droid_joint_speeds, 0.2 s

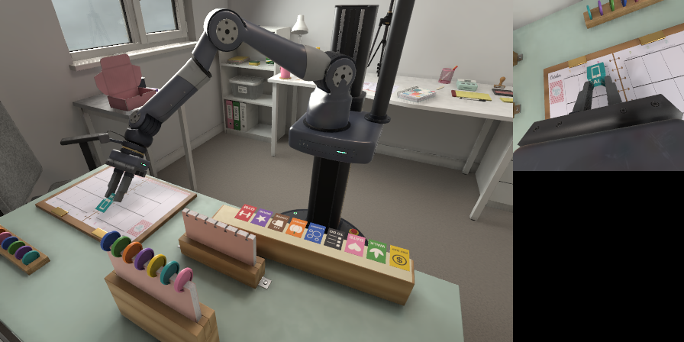R joints 46 74 54 63 35 86, 624 -426 838, 70 0 -71, -1 -100 -1, 26. Torso joints 541. Base. Camera 969 208 1293, -75 -40 -53, -47 88 -1

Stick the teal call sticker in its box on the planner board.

[0.01, 0.12, -0.06, 0.07, -0.01, -0.09, 0.77, 0.000, 0.000, 0.000, 0.00]
